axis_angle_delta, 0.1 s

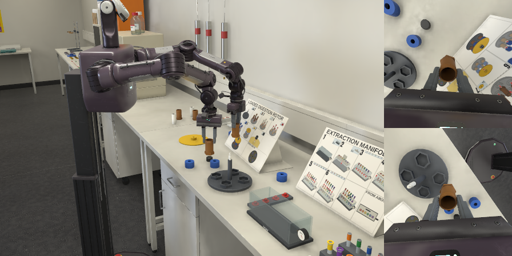R 493 -23 195, -1 0 -100, -100 8 1, 37. L 616 216 195, -1 1 -100, 51 86 0, 36. Base. Camera 599 -1659 810, -11 94 -32, 99 10 -2

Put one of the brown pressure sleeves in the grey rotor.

right position: -0.3 0.3 0.2; rotation: -0.61 -0.59 0.52 0.4; gripper: 0.0
left position: -0.2 0.3 0.2; rotation: -0.78 -0.54 0.33 0.4; gripper: 0.0
base: 2.3 -3.6 0.7
